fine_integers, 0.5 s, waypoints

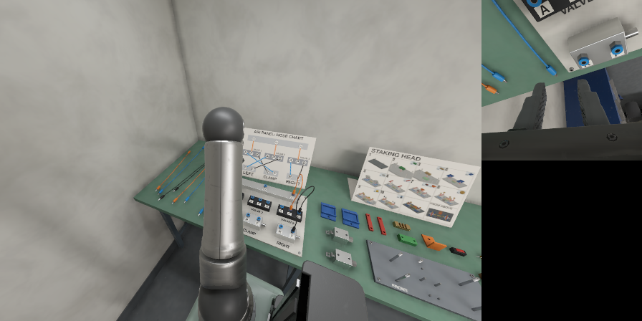R 277 -384 134, 18 48 -86, -94 35 1, 34. Base. Head -67 39. Camera -34 72 730, 31 -71 -63, -92 -40 0
27733,-38406,13397,-15194,21960,4256,3441,0,0,0,-11614,6802

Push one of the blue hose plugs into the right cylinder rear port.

34104,-32449,8671,-17366,17034,7906,3441,2,0,0,-11610,6797
